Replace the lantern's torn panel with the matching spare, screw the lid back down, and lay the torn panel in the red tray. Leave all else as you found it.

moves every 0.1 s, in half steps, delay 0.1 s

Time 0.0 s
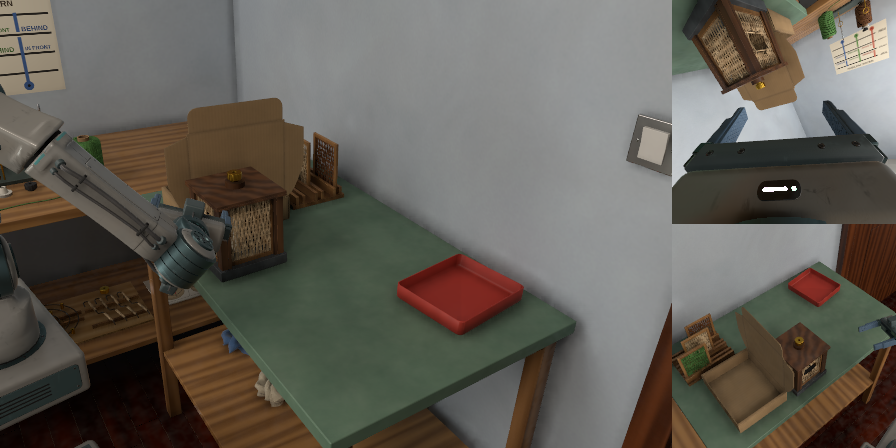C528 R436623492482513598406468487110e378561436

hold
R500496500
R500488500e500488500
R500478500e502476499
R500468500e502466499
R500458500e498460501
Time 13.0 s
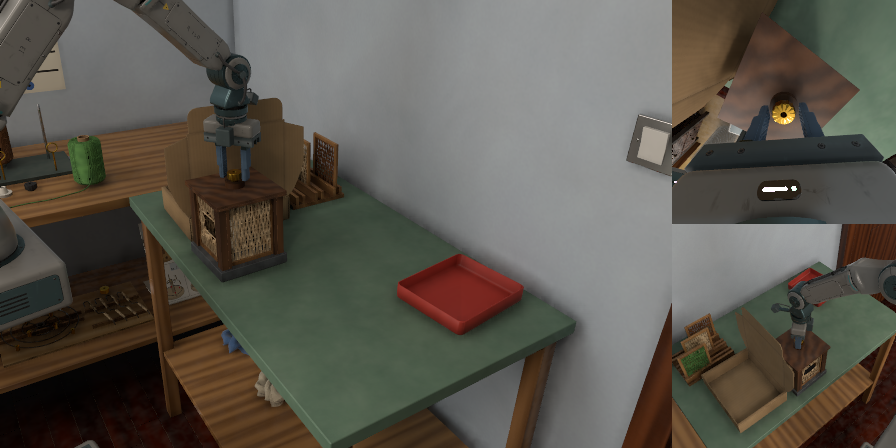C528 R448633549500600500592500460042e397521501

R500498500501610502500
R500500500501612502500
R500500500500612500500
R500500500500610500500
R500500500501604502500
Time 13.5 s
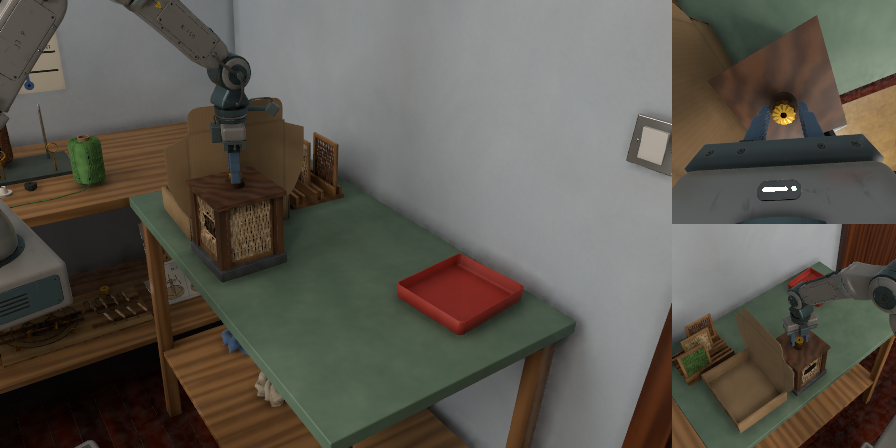C528 R448633549500600500512500401042e391521508

R502500499501592502500
R502500499500564500500
R500500500500528500500
R500500500500506500500
R500500500
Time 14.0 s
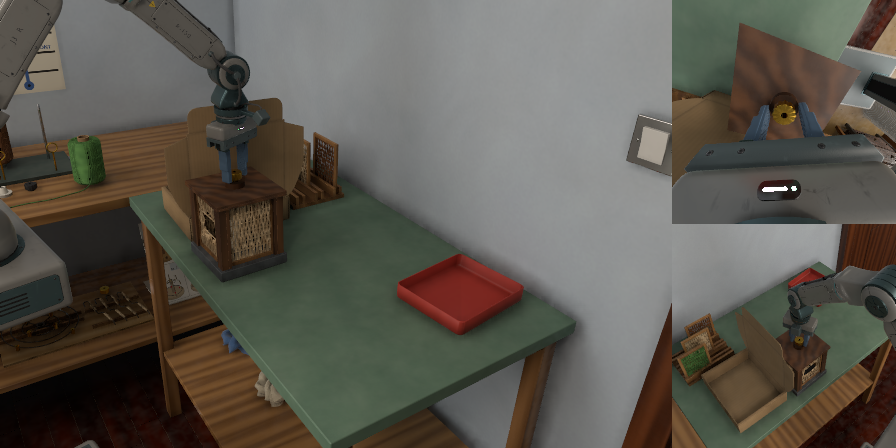C528 R448633549500600500447500415042e388521513

R500500500500500500460
R500500500500500500460
R500500500500500500469
hold
R500500500500482500500
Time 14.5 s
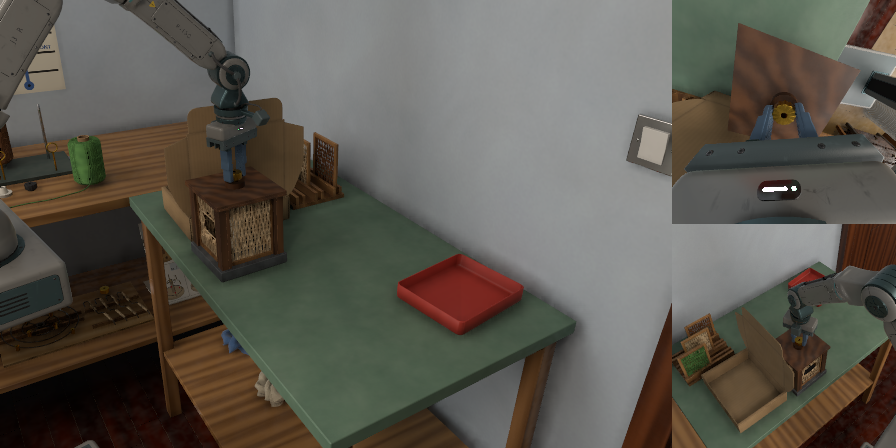C528 R448633549500600500446500416031e388521513

R500500500500450500500
R500500500500422500500
R500500500499402498500
R500500500499392498500
R500500500500390500500
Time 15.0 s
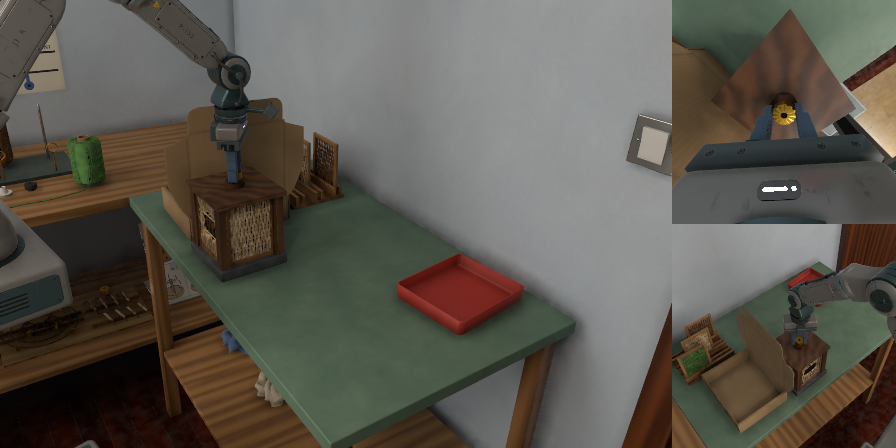C528 R448633549500600500506500400031e390521509

R500500500500390500500
R500500500499388498500
R500500500499388498500
R500500500501388497500e525504468
R500500500502390499500
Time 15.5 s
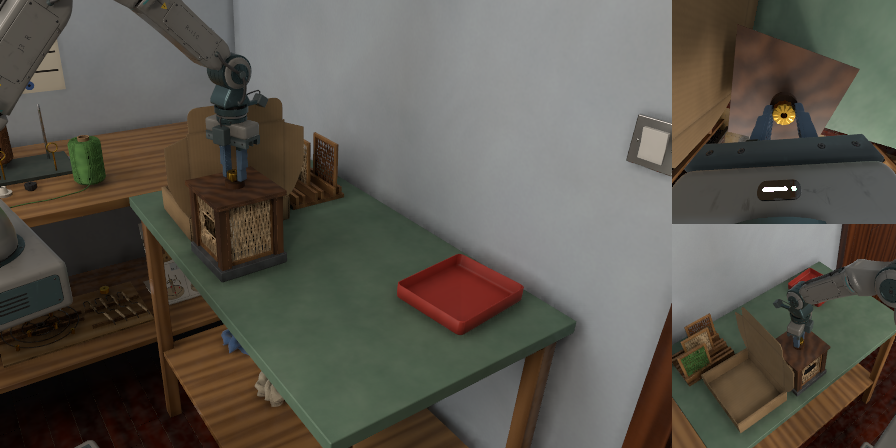C528 R448633549500600500589500454031e396521503

R500500500502390499500
R500500500499388498500
R500500500501388497500
R500500500502390499500
R500500500502390499500
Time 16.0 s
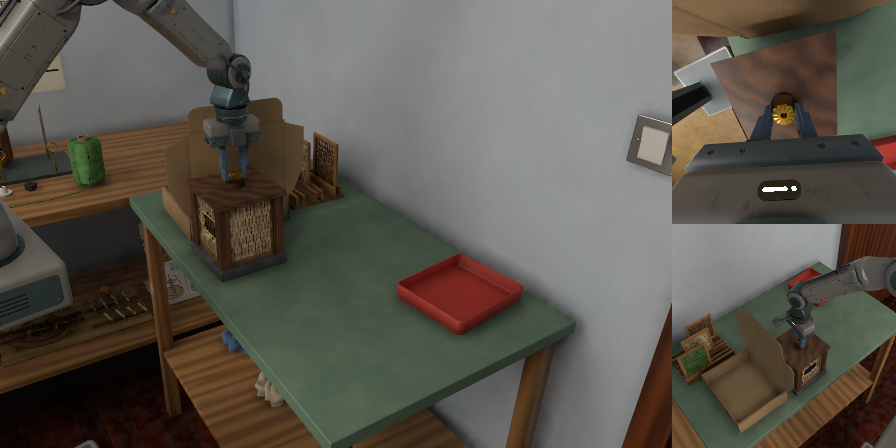C528 R448633549500600500585500553031e402523495

R500500500501388497500
R500500500501388497500
R500500500502396499500
R500500500502410499500
R500498500502436499500
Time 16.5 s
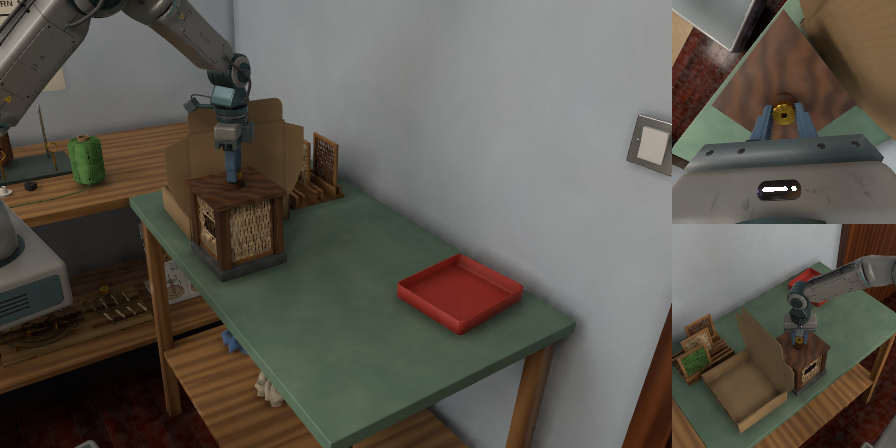C528 R448633549500600499502501600031e408525488

R500498500502470499500
hold
hold
R501500502503500501511
hold
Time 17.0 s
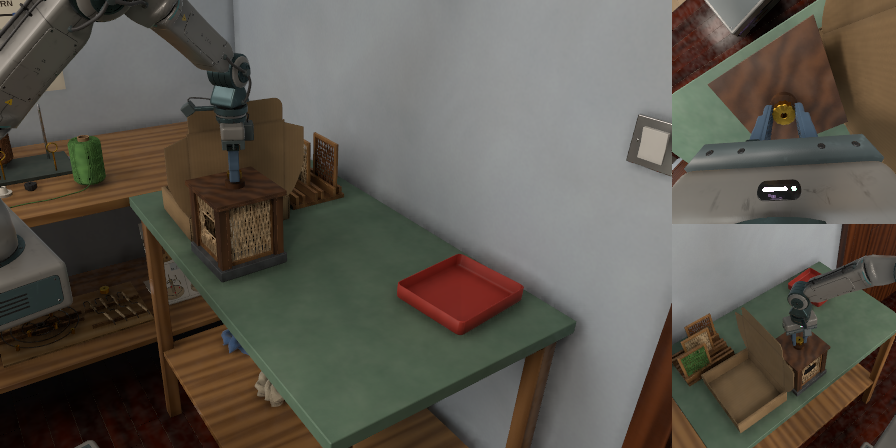C528 R448633549500600499481501598031e410527486

R500500500
R499500498500500500500
R500500500500506500500
R500500500500532500500
R500500500500564500500
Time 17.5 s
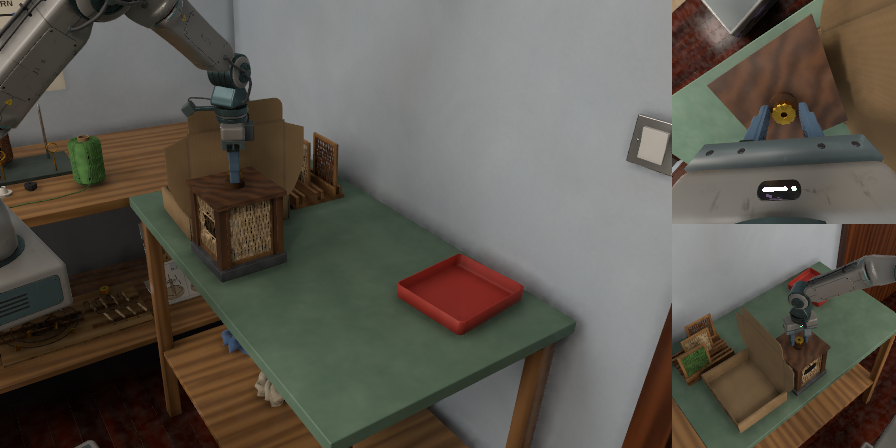C528 R448633549500600500485500599042e410527486

R498500501500590500500
R500498500501604502500
R500500500499610503500
R500500500498610501500
R500500500498610501500
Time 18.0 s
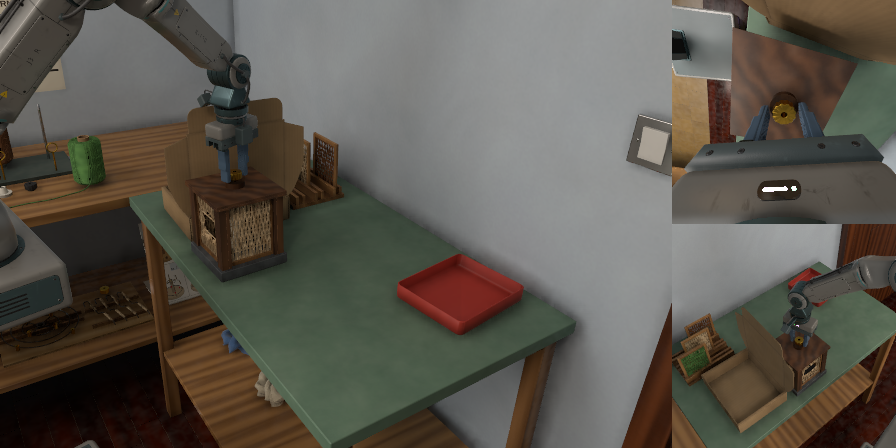C528 R448633549500600500568500574042e405524492

R500500500500612500500
R502500499500612500500
R500500500501610502500
R500500500501610502500
R500500500499612503500
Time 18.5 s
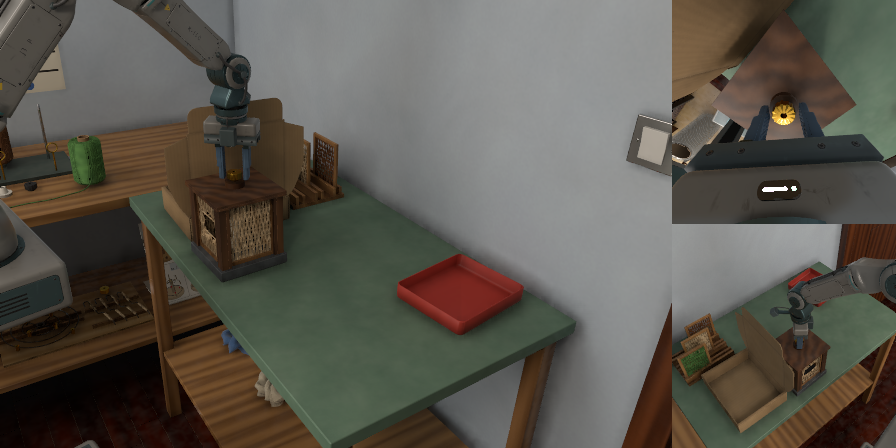C528 R448633549500600500598500480042e398521499

R500500500498612501500
R500498500500610500500
R499498498500610500500
R499500498501612502500
R500502500501612502500
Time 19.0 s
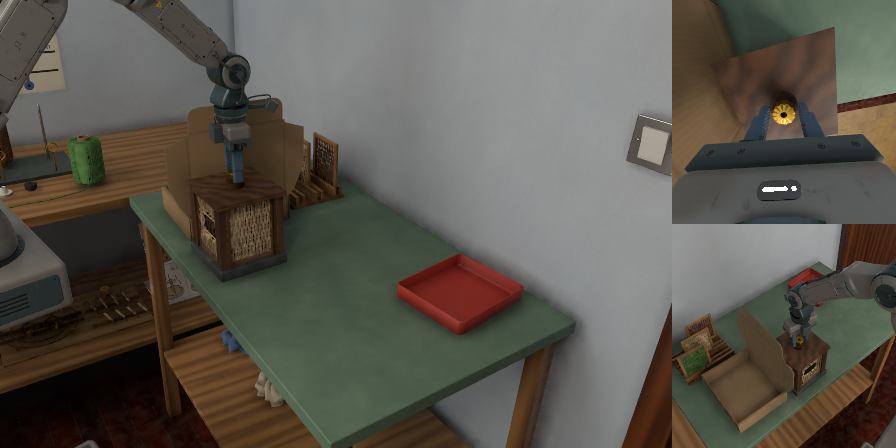C528 R448632549500600500533500405042e393521506

R500500500501608502500
R500500500498596501500
R502500499498580501500
R500500500500548500500
R500500500
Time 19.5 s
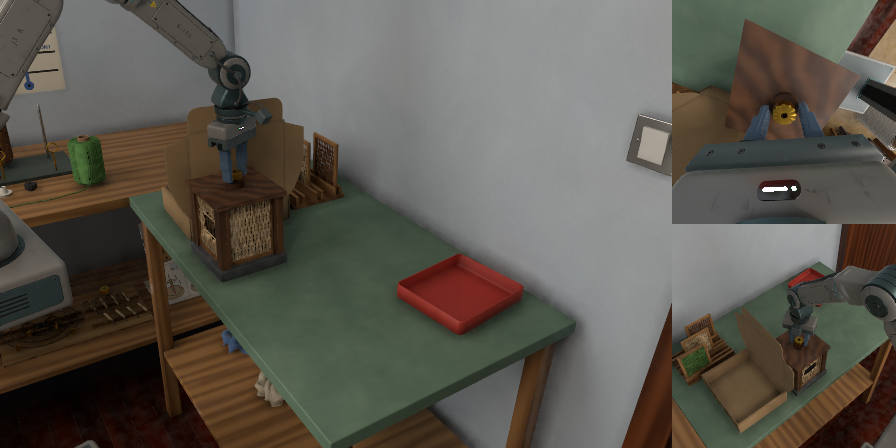C528 R448632549500600500449500414042e388521513

hold
R500500500500500500460
R500500500500500500460
R500500500500500500469
hold
R500500500500494500500
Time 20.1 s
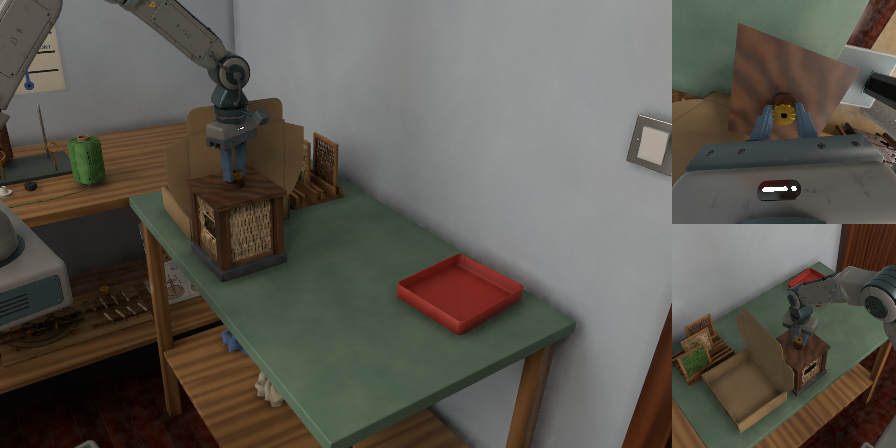C528 R448632549500600500446500416031e387521513

R500500500500466500500
R500500500500436500500
R500500500500410500500
R500500500500396500500
R500500500501390497500
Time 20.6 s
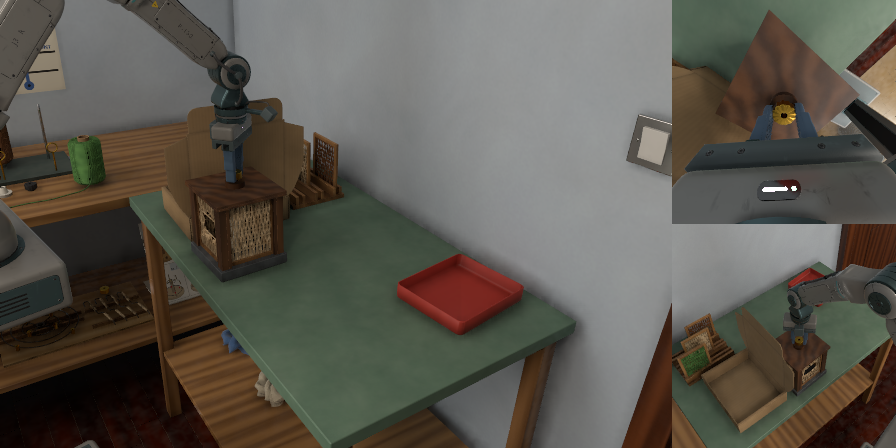C528 R448632549500600500486500401031e390521510

R500500500501388497500
R500498500500388500500
R500498500500390500500e526502470
R500498500500390500500
R500498500502388499500
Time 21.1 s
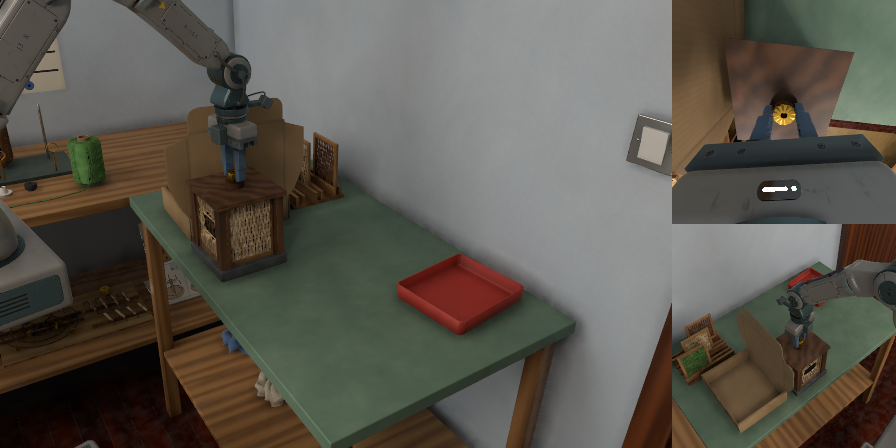C528 R448633549500600500578500437031e395521503

R500498500502388499500
R500498500501390497500
R500498500501390497500
R500498500501388497500
R500498500501388497500
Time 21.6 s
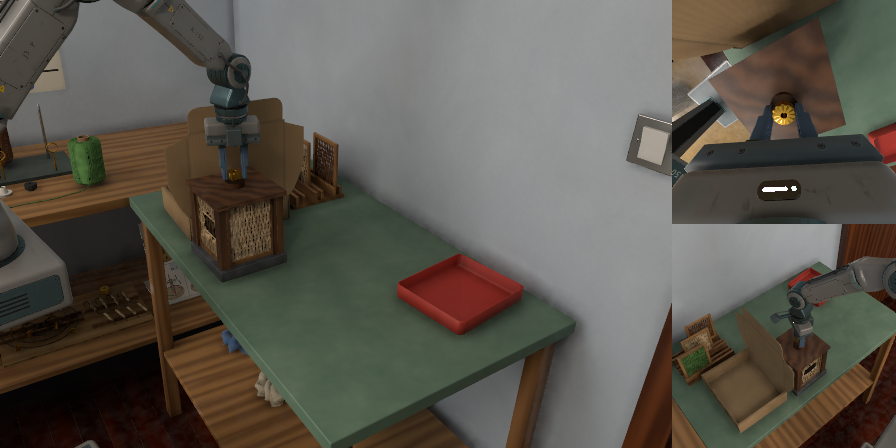C528 R448632549500600500594500534031e401522496

R500498500502388499500
R500498500502390499500
R500498500502392499500
R500498500502402499500
R500498500502420499500
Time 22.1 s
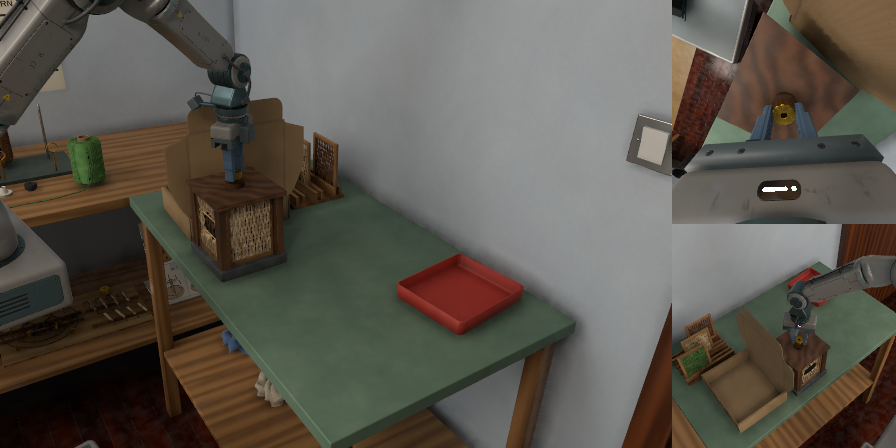C528 R448633549499600499519501598031e408525489

R500498500502452499500
hold
hold
hold
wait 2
R500496500
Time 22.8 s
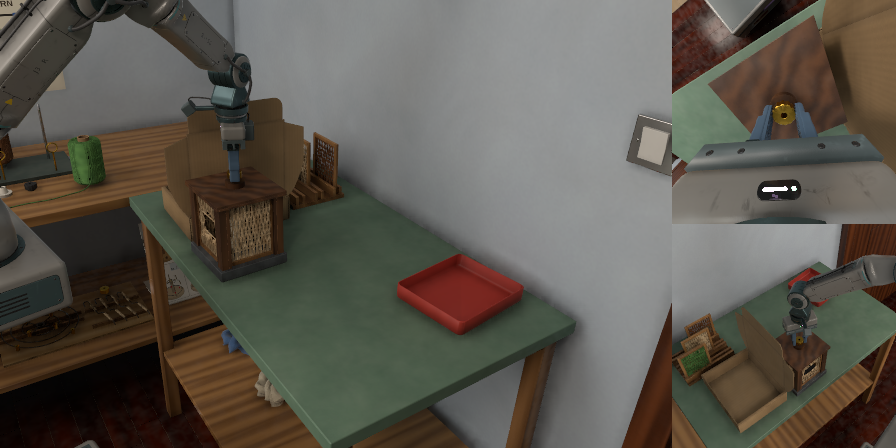C528 R448633549499600499481501598031e410527486

hold
hold
R500496500502500499511
hold
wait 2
R500502500500518500500
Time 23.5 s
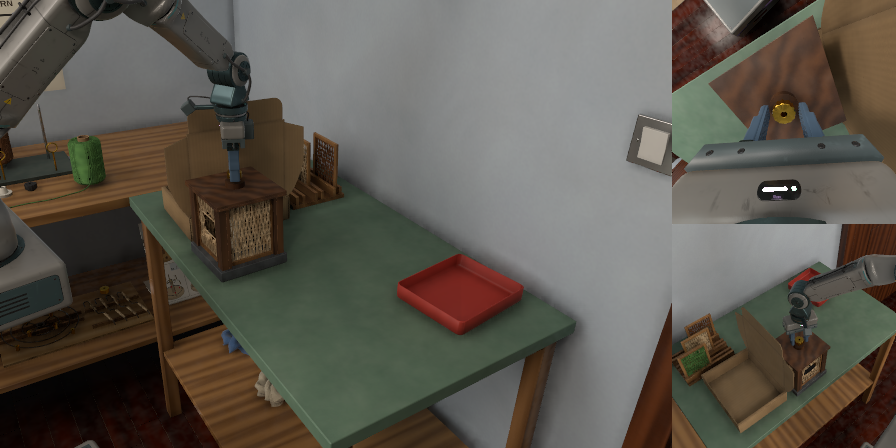C528 R448632549500600500481500598042e410526486

R500500500500548500500
R500500500500578500500
R500500500501598502500
R500500500501608502500
R500500500498610501500
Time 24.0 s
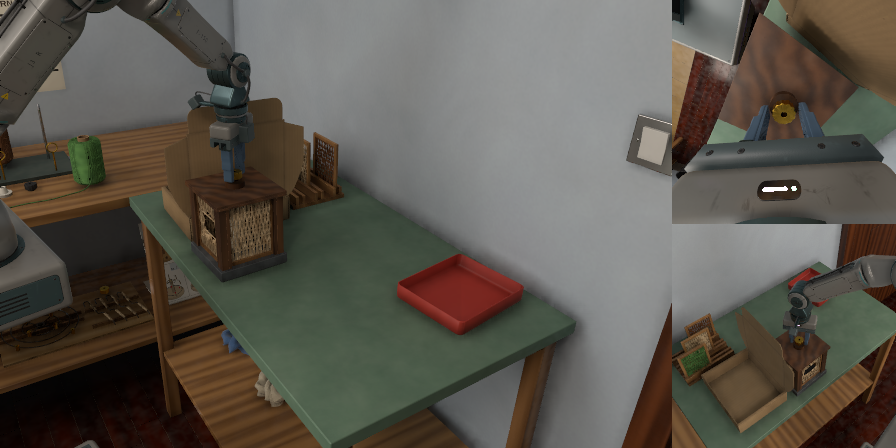C528 R448632549500600500542500591042e406524490

R500500500498610501500
R500500500500612500500
R500500500500612500500
R500498500501610502500
R500500500501610502500
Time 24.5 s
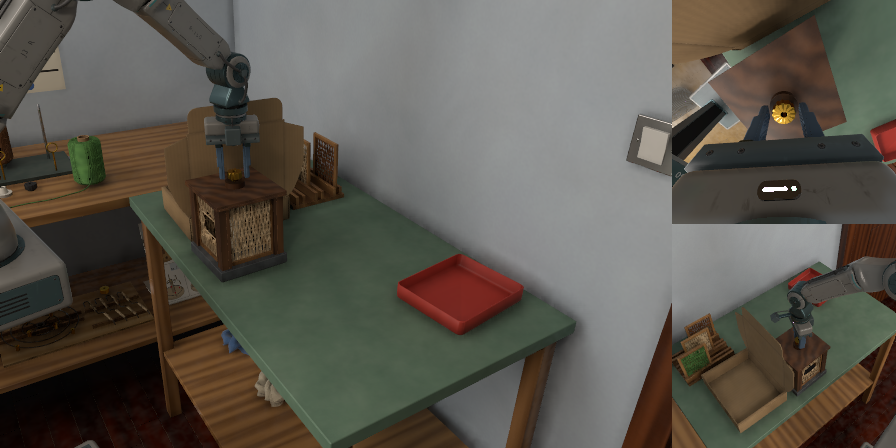C528 R448632549500600500599500511042e400521497

R499500498499612503500
R500500500498612501500
R500500500500610500500
R500500500500610500500
R500500500501612502500
